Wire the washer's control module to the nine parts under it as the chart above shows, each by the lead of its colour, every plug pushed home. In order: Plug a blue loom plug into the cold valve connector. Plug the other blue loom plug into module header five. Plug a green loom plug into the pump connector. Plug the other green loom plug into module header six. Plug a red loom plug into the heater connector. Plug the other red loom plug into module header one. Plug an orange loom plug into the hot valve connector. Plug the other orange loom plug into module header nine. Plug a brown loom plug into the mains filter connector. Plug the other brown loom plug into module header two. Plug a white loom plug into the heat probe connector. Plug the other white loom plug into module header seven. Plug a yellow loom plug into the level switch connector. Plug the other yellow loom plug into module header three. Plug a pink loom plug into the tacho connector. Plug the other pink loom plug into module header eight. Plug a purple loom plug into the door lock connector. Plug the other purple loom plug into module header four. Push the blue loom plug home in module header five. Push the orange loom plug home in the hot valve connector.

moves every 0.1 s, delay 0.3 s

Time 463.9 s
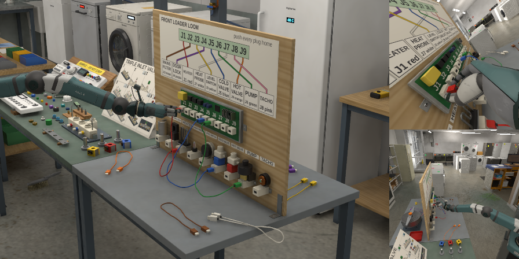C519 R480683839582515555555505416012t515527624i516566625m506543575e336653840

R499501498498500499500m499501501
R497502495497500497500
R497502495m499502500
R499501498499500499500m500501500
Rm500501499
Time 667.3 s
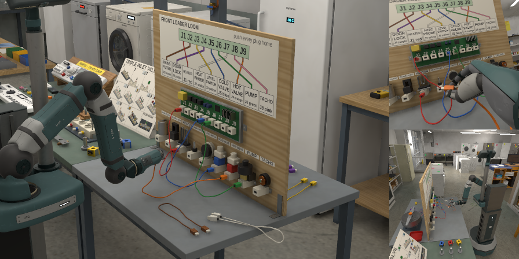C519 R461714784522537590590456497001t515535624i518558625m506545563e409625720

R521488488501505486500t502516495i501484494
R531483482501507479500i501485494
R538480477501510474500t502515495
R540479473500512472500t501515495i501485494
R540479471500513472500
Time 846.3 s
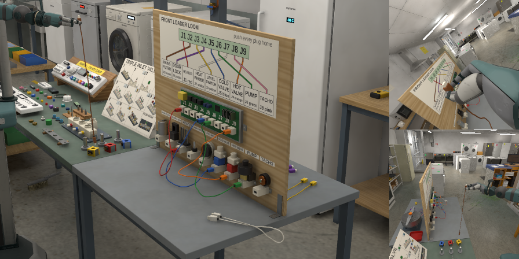C519 R377595864590520538538503408006t516531624i516560626m507545563e232587893

hold
hold
hold
hold
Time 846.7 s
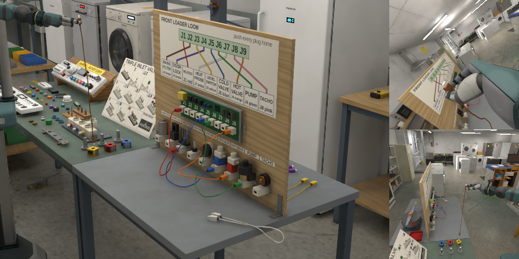C519 R377595864590520538538503408006t516531624i516560626m507545563e232587893

hold
hold
hold
hold
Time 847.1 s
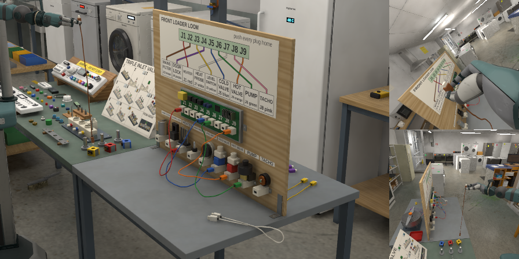C519 R377595864590520538538503408006t516531624i516560626m507545563e232587893

hold
hold
hold
hold
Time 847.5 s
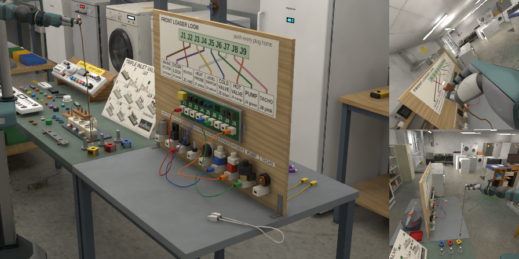C519 R377595864590520538538503408006t516531624i516560626m507545563e232587893

hold
hold
B502500501
B511500506
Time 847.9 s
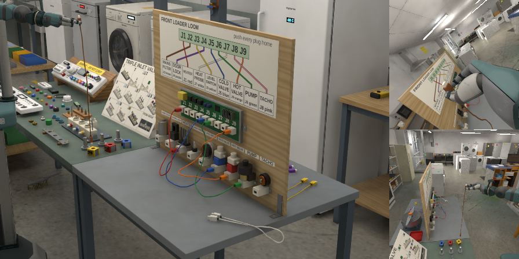C519 R377595864590520538538503408006t516531624i516560626m507545563e232587893

B524500514
B534501520
B532501520
B519500511
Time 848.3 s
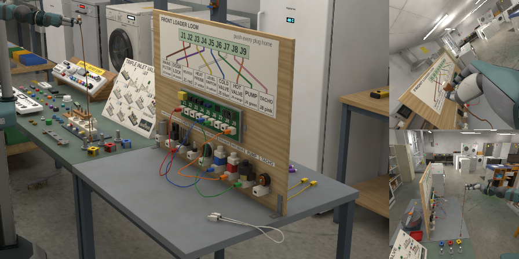C519 R377594864590520539539503408006t516531624i516560626m507545563e233587891

hold
hold
hold
hold
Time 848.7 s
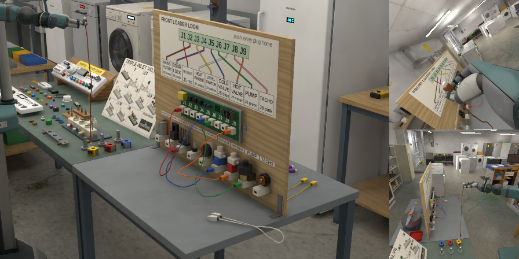C519 R384595858588520543544503410006t516531624i516560626m507545563e237587880

hold
hold
hold
hold
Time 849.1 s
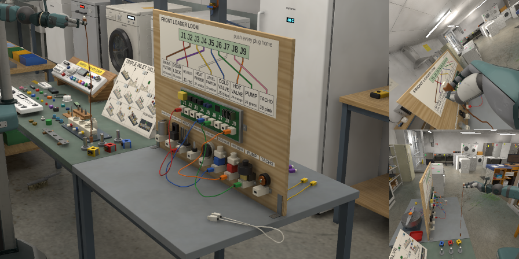C519 R383595859588520543544503410006t516531624i516560626m507545563e237587880

hold
hold
hold
hold
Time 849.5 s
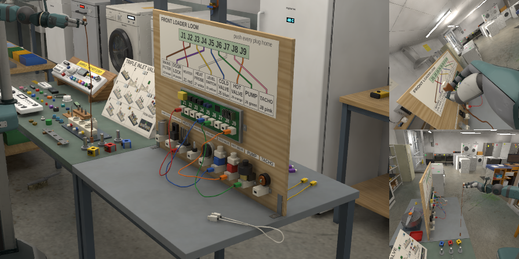C519 R383595859588520543544503410006t516531624i516560626m507545563e237587880

hold
hold
hold
hold
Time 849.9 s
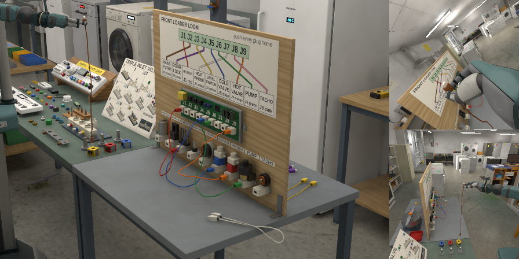C519 R383595859588520543544503410006t516531624i516560626m507545563e237587880

hold
hold
hold
R502500501
